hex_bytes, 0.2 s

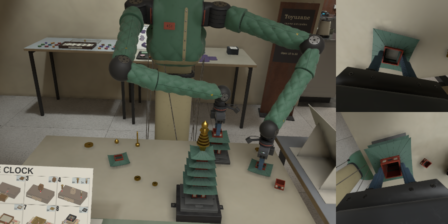R 281 726 1275, 1 100 0, -6 0 -100, 45. L 504 860 1170, 0 100 0, 45 0 89, 48. Base. Camera 889, 1 44 90, 100 -3 0

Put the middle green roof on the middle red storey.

7FE80980A8077FC8007AA80A7FE70E800800800AC9800800800
